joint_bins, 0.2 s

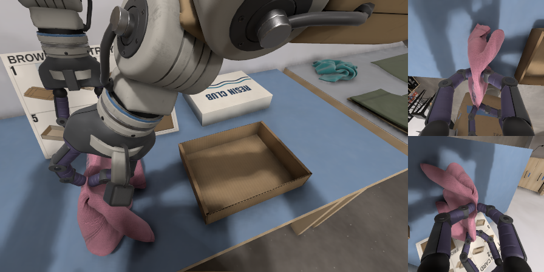R joints 124 -6 -83 98 -49 16 106, 257 176 1010, -5 63 -78, -27 74 61, 0, tips 0 -9 144, 0 7 145. L joints 149 8 -137 91 -69 64 -95, 367 219 995, -21 7 -98, 34 -93 -14, 0, tips 0 10 144, 0 -7 143. Torso joints 373. Base. Head 0 45. Camera 117 1 1244, 70 0 -71, 0 -100 0

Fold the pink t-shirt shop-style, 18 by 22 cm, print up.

128 128 128 128 128 128 128 0 128 128 128 128 128 128 128 128 128 128 128 128 128 0 128 128 128 128 128 128 128 128 128 128 128 128
